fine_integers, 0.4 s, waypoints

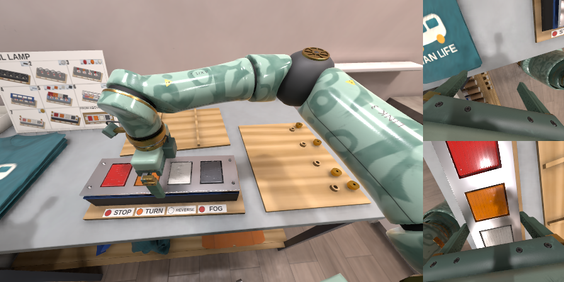R 458 50 865, 0 0 -100, 98 -21 0, 107. L 425 444 940, 0 0 -100, -66 -75 0, 110. Base. Head -14 46. Camera 232 -20 1189, 68 -17 -72, -25 -97 0
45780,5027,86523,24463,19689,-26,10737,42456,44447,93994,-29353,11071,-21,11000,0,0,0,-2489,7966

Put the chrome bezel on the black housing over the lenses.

45811,5029,85817,24465,19688,-17,9851,42461,44440,93994,-29353,11071,-21,11000,-8,-12,-1,-2485,7966
